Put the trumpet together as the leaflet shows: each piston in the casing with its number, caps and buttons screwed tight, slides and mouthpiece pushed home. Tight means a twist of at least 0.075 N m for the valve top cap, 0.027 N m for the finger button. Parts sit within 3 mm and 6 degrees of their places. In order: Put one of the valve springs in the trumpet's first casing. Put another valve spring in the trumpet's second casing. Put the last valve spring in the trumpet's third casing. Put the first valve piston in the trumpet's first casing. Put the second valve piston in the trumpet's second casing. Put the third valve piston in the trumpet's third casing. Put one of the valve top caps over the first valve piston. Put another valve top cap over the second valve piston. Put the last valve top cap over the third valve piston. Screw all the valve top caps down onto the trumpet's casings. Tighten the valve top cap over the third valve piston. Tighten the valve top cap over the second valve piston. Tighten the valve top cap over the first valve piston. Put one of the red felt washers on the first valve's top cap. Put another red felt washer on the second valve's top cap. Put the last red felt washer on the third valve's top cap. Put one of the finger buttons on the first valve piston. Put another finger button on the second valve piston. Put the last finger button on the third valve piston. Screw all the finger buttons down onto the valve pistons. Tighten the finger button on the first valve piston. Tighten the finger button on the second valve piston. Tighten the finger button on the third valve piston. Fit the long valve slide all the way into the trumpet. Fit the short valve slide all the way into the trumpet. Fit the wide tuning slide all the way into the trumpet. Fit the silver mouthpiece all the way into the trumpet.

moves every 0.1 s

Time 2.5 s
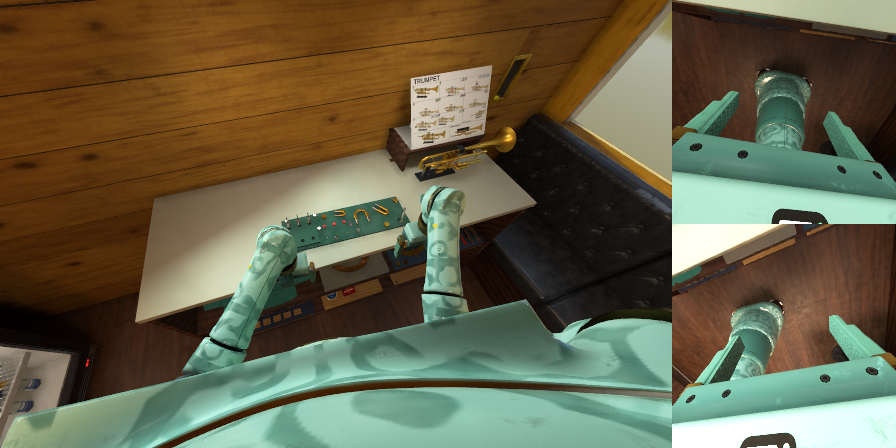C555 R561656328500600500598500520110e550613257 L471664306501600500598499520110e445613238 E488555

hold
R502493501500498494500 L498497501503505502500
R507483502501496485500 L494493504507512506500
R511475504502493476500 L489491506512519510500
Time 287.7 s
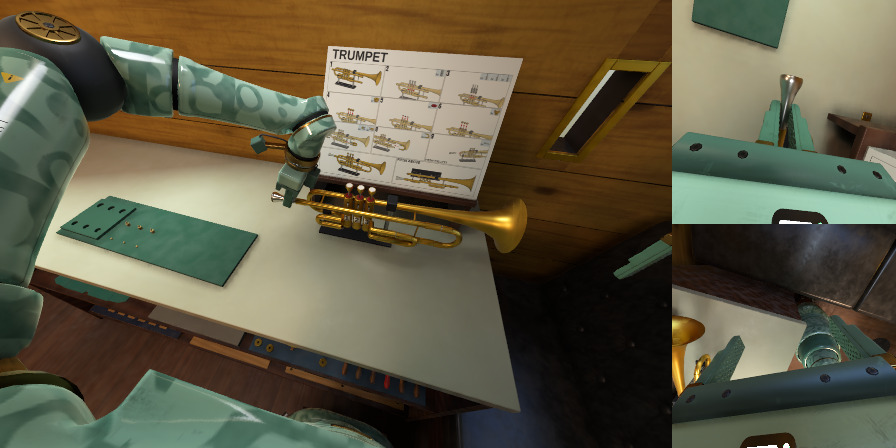C548 R607575273500600500526500403110e638540210 L474600351467594510527500596012e431520315 E515548

hold
hold
L502500499500500499520
hold
hold
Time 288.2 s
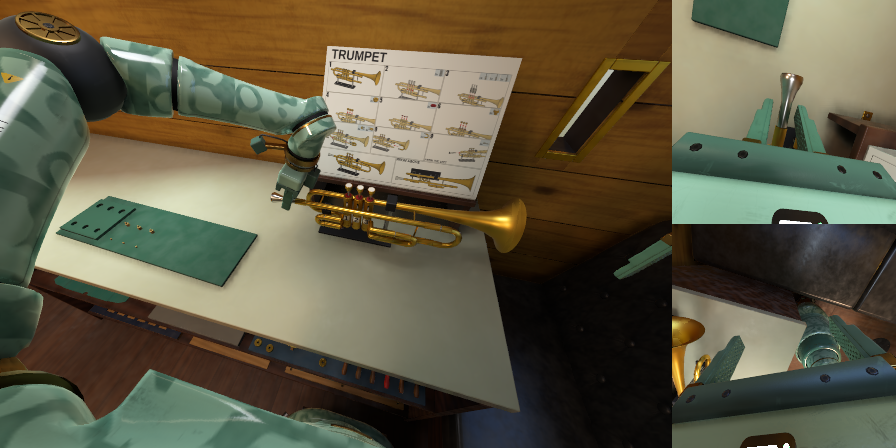C548 R607575273500600500526500403110e637540210 L474600351468594510527500596032e431520315 E515548

L500499500
L499498500
L502490499
L506481498
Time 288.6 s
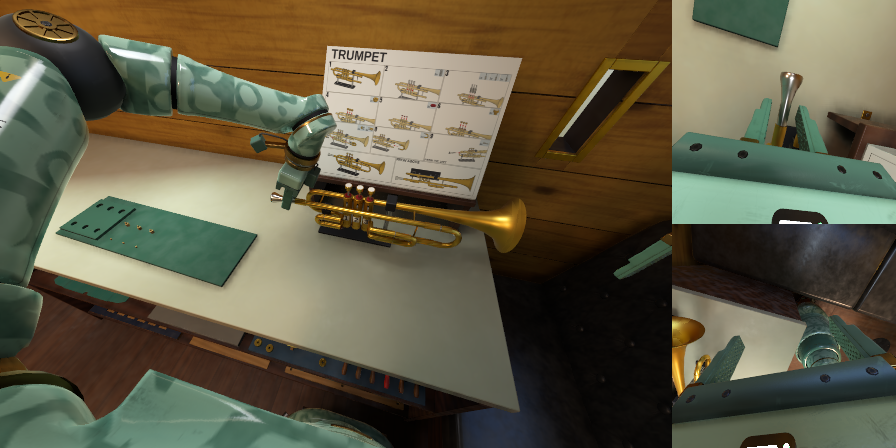C548 R607575273500600500526500403110e638540210 L474598351468594510527499596032e431519315 E515548

L505475496
L500471494500500500540
L489467491499500500540
L481464488499500500540
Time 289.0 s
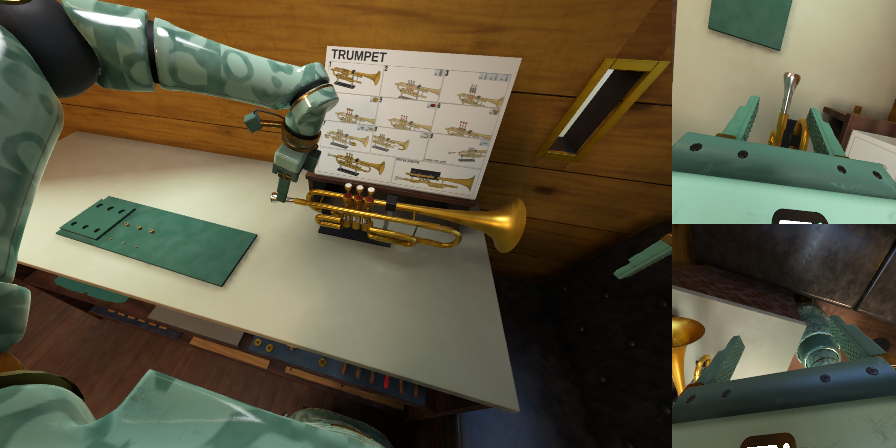C548 R607575273500600500526500403110e637540210 L474586349468594510527499596072e429512312 E515548

L480469489500500500538
L484476491
L491487495
hold
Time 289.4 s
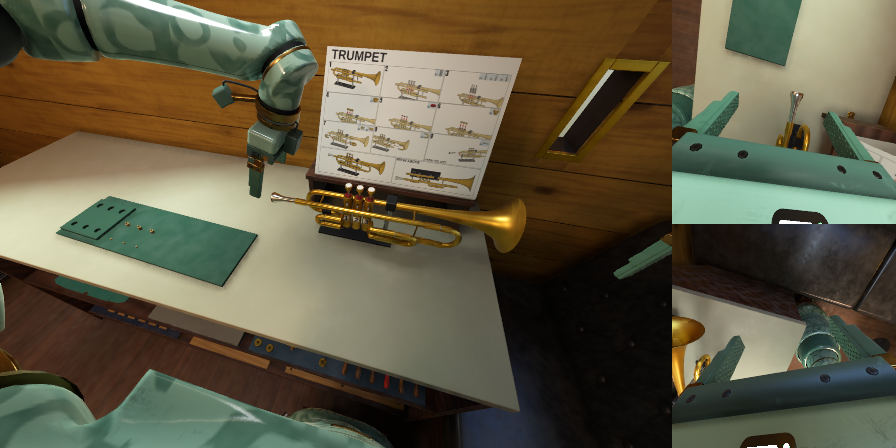C548 R607575273500600500526500403110e637540210 L467576345468594510527499596110e421506308 E515548

hold
hold
hold
hold
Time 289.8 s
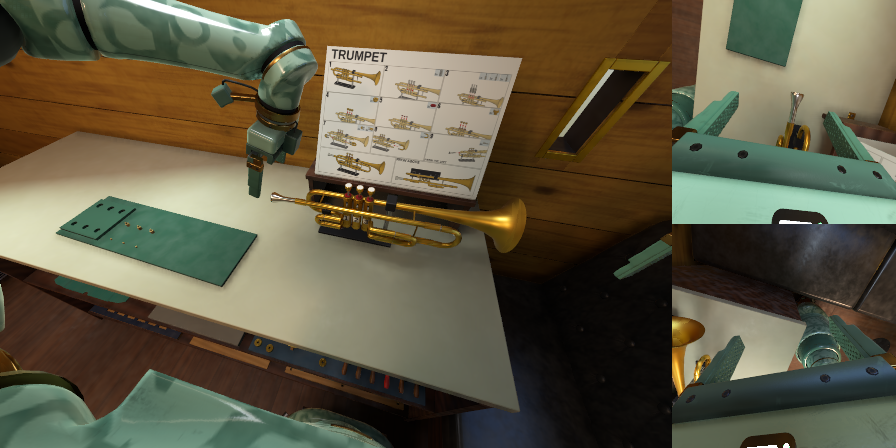C548 R607575273500600500526500403110e637540210 L467576345468594510527499596110e422506307 E515548

hold
hold
hold
hold
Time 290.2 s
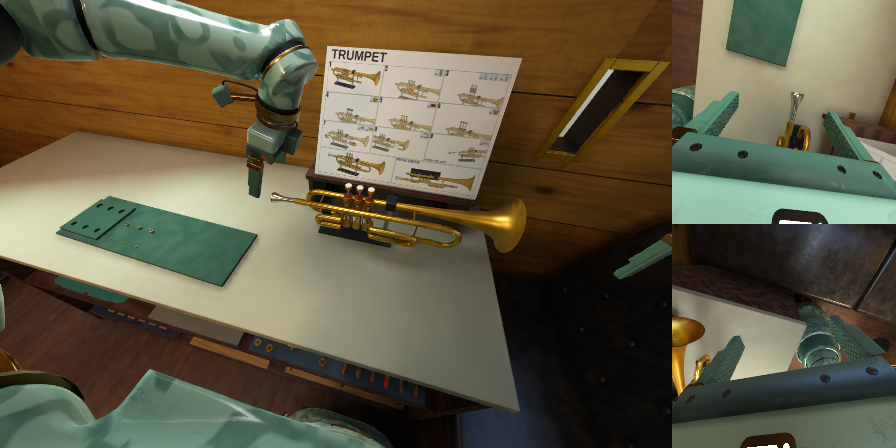C548 R607575273500600500526500403110e637540210 L467576345468594510527499596110e422506307 E515548

hold
hold
hold
hold
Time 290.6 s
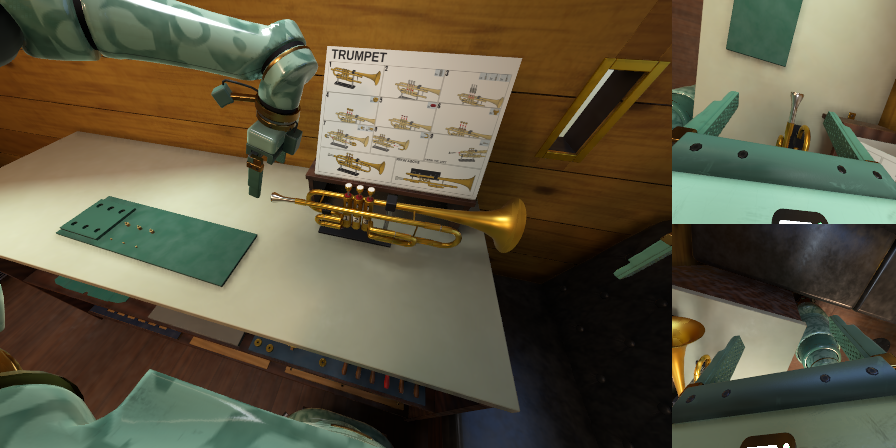C548 R607575273500600500526500403110e637540210 L467576345468594510527499596110e422506307 E515548

done
